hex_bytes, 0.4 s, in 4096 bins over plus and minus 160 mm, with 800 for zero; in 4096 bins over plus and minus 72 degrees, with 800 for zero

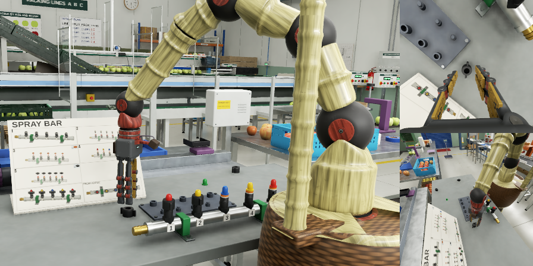R -198 418 1195, 1 100 0, -24 0 -97, 48. Base. Camera 1337, 1 18 98, 100 -4 0

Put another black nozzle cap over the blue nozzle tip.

7F07FF8BC8008027F1A20800800800
